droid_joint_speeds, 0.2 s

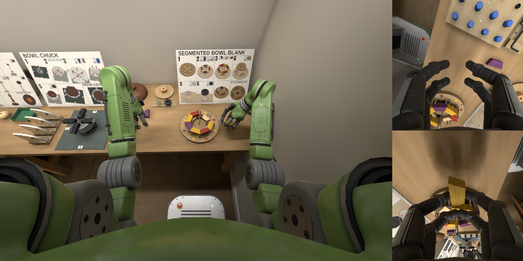R joints 7 -14 70 53 153 138 -46, 511 -152 86, 5 40 -91, -99 11 -1, 20, tips 18 -18 146, 18 18 146, -18 6 142, -18 -5 142. L joints 10 -19 88 47 114 155 -52, 482 264 136, 0 0 -100, 92 40 0, 28, tips 18 22 146, 18 -22 147, -18 -22 146, -18 21 146. Torso joints 688. Base. Head 0 60. Camera 99 0 718, 49 0 -87, 0 -100 0

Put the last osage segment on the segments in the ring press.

[-0.50, 0.50, -0.43, 0.16, 0.18, -0.41, 1.31, 0.96, 0.000, 0.000, 0.000, 0.000, 0.000, 0.000, 0.000, 0.000, 0.000, 0.000, 0.000, 0.000, 0.00, 0.00, 0.00, 0.00, 0.00, 0.00, 0.00, 0.78, 0.000, 0.000, 0.000, 0.000, 0.000, 0.000, 0.000, 0.000, 0.000, 0.000, 0.000, 0.000, 0.000, 0.000, 0.000, 0.00, 0.00, 0.00]
